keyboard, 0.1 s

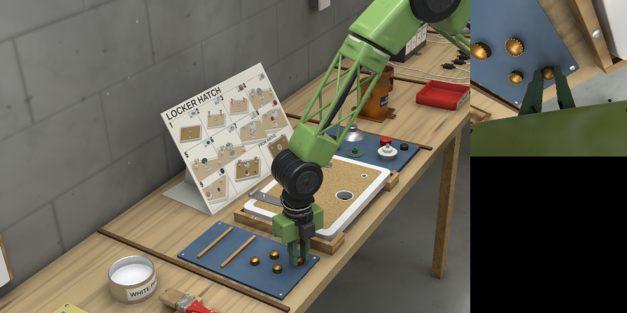R 86 967 1219, 0 100 0, 86 0 51, 21. Base. Camera 979, -3 48 87, 100 7 0

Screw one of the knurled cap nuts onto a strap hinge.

> x4
